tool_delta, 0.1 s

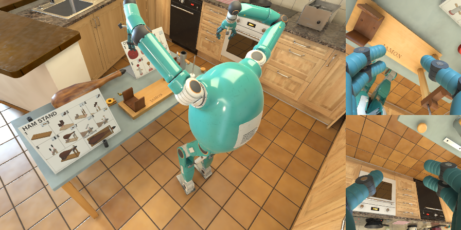R 378 610 1259, 5 91 41, -98 -2 18, 52, tips 0 -35 145, 12 34 146, -12 34 146. L -210 624 1115, 0 100 -2, 20 2 98, 44, tips 0 31 145, 12 -30 147, -12 -30 146. Base. Camera 1788, 3 75 66, 100 -5 0

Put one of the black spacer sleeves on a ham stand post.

R500500500500500500501t500500500i500500500m500500500 L501500500500500500500t500500500i500500500m500500500 B522482569
